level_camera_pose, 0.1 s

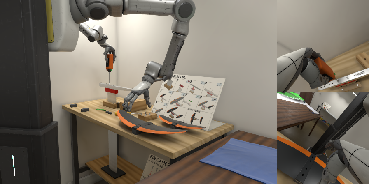R 9 278 1079, -3 100 -2, -75 -3 -67, 104, tips 6 -29 124, 25 130 123, 6 131 123, -11 131 119. L -212 49 1617, -1 100 -2, -62 -3 -79, 36, tips 14 -24 134, 26 -76 135, 7 -77 136, -11 -68 131. Base. Camera 391, 0 17 99, 100 0 0
R502570520497600498425497433104t500500500i500500500m500500500r500500500 L447512654499600498438497421036t500500500i500500500m500500500r500500500 B500500500

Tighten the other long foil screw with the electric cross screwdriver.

Ri500501500m500501500 L447515654499600497439497421021t504463487i497521494m499515495r500501500
